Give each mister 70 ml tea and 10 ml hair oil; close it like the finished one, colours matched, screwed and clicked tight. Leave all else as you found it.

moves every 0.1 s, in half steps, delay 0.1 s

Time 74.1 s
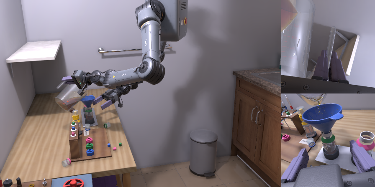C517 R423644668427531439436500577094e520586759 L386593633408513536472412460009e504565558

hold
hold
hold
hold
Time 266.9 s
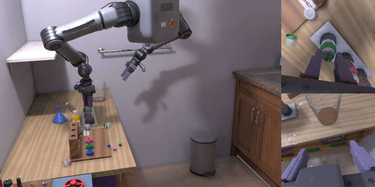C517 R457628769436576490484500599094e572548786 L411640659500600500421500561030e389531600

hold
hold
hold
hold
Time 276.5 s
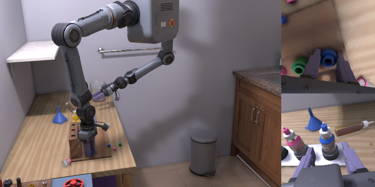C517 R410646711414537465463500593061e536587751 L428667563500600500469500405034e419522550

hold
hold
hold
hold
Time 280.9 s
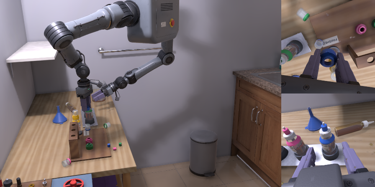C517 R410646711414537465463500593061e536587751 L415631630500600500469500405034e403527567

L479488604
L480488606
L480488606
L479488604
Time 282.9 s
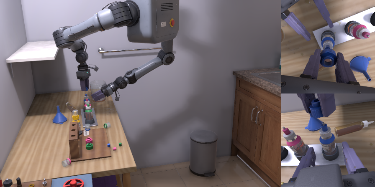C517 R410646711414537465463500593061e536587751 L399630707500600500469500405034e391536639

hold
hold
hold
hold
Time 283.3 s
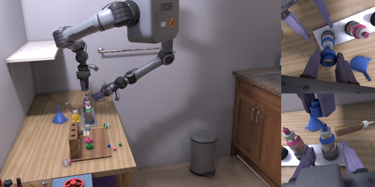C517 R410646711414537465463500593061e536587751 L399630707500600500469500405034e391536639

hold
hold
hold
hold
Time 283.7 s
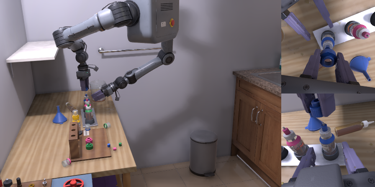C517 R410646711414537465463500593061e536587751 L399630707500600500469500405034e391536639

hold
hold
hold
hold
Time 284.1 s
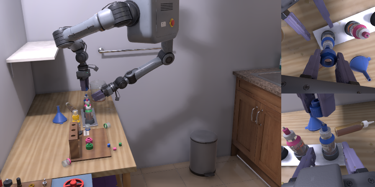C517 R410646711414537465463500593061e536587751 L399630707500600500469500405034e391536639

hold
hold
hold
hold
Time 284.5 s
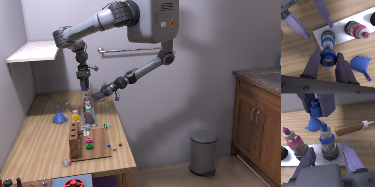C517 R410646711414537465463500593061e536587751 L399630707500600500469500405034e391536639

hold
hold
hold
hold
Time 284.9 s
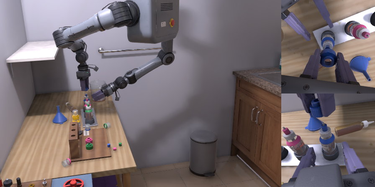C517 R410646711414537465463500593061e536587751 L399630707500600500469500405034e391536639

hold
hold
hold
hold
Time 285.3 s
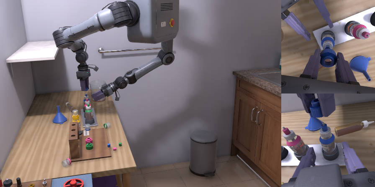C517 R410646711414537465463500593061e536587751 L399630707500600500469500405034e391536639

hold
hold
hold
hold
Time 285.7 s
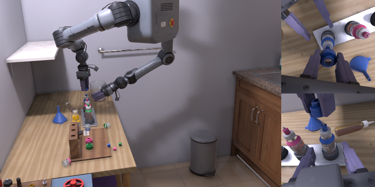C517 R410646711414537465463500593061e536587751 L399630707500600500469500405034e391536639

hold
hold
hold
hold
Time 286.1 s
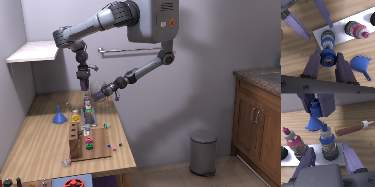C517 R410646711414537465463500593061e536587751 L399630707500600500469500405034e391536639

hold
hold
hold
hold
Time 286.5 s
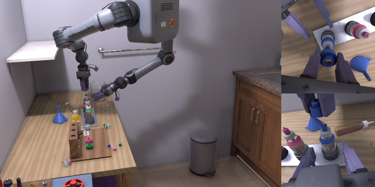C517 R410646711414537465463500593061e536587751 L399630707500600500469500405034e391536639

hold
hold
hold
hold
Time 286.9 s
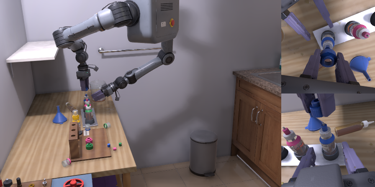C517 R410646711414537465463500593061e536587751 L399630707500600500469500405034e391536639

hold
hold
hold
hold
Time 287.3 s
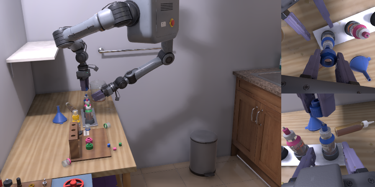C517 R410646711414537465463500593061e536587751 L399630707500600500469500405034e391536639

hold
hold
R484516493 L503516501
R467530486 L503532501
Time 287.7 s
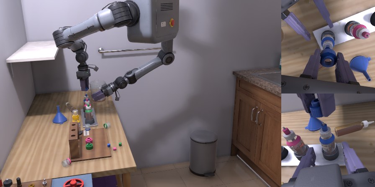C517 R410646711414537465463500593061e536587751 L399630707500600500469500405034e391536639

R457530481 L502538499
R456526483 L500536500
R457522485 L500532500
R464518486 L500526500
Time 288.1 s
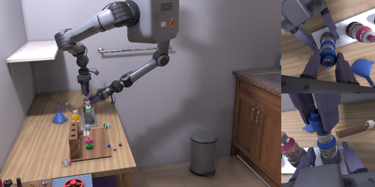C517 R401653708414537465463500593061e526588745 L399637707500600500469500405034e393540640

R481510490 L500522500
R495502498502500499460 L500518500
R500500500502500499460 L501518497
R503500501500500500460
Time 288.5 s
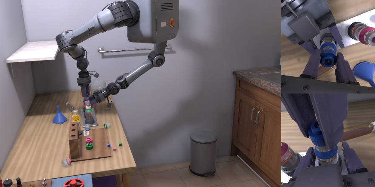C517 R396655706414537465463500593061e519588742 L399641707501600500469500405034e394542641

R503502498500500500460
R502502503500502500460
R502502503499500498490 L501516497
R502502503499500498490 L501516497499504503500
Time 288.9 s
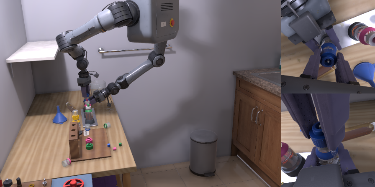C517 R396655706414537466463500593041e519588742 L399641707501600500469501405034e395542641

R503502501502500499490 L501512497499524503500e498494505
L501506497500546500500e495484507
R501502502 L499506498500568500500
L499506498500586500500
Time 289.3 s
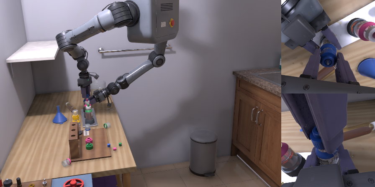C517 R396655706414537466463500593041e519588742 L399642707500600500447500415034e394539642

L501506497500598500500
L501506497498606501500e495470519
R501502502500500500500 L502506499498610501500
L502506499500610500500
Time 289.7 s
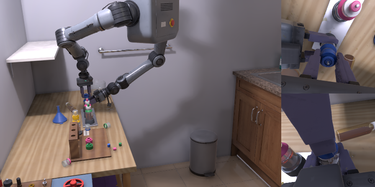C517 R396655706414537466463500593041e520588742 L399642707500600500406500465034e393535644

L501506497500610500500e498468522
L501506497500610500500
L501506497500610500500
L501506497501610502500
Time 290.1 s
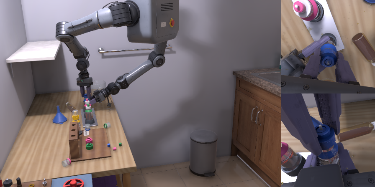C517 R396655706414537465463500593041e520588742 L399642707501600500416501554034e392527649

L501506497501610502500e501486511
L501506497499610503500e502500503
L501506497501610502500e501506502
L501506497500610500500e501504497
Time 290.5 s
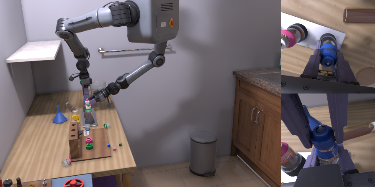C517 R396655706414537465463500593041e520588742 L399642707500600500473500596034e392525651

L501506497501610502500e500502500
L501506497501610502500e500500500
L501506497501610502500e500504496
L501506497500610500500e501506497
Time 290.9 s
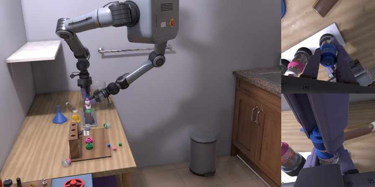C517 R396655706414537466463499593041e520588742 L399642707500600500562500579034e393525651

L501506497500610500500e501502497
L501506497502612499500e499500498
L500506496502612499500e499502498
L501506497502610499500e499504494
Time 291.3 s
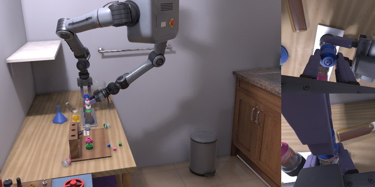C517 R396655706414537466463500593041e520588742 L399643708500600500598500517034e393525652

L501506497501610502500e500502500
L501506497500610500500e500502496
L500506496502610499500e499504498
L500506496502608499500
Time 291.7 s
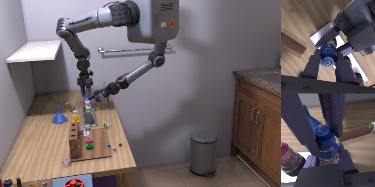C517 R396655706414537465463500593041e519588742 L399643708500600500572500431034e393525652

L501506497500602500500e503484514
L501506497500594500500
L501506497500578500500
L501506497500558500500
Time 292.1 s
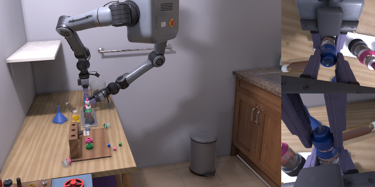C517 R396655706414537465463500593041e519588742 L399643707500600500507500400034e393520655

L501506497500534500500
hold
hold
hold
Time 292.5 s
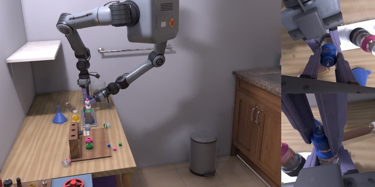C517 R396655706414537465463500593041e519588742 L399643707500600500486500401034e394519656

hold
L501506497500500500511
hold
hold
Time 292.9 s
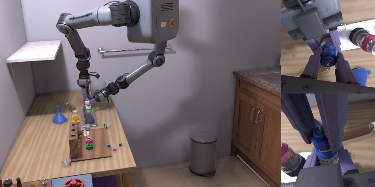C517 R396655706414537465463500593041e519588742 L399643707500600500486500401034e394519656

hold
L500498500500494500500
L500494500500474500500
L501494502500452500500
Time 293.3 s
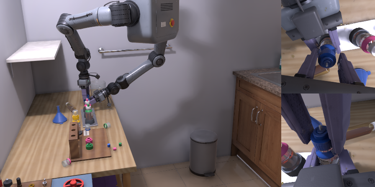C517 R396655706414537465463500593041e519588742 L399643707500600500491500400045e393520655

L500496500500430500500
L500500500500414500500
L500500500500402500500
L503500501500396500500
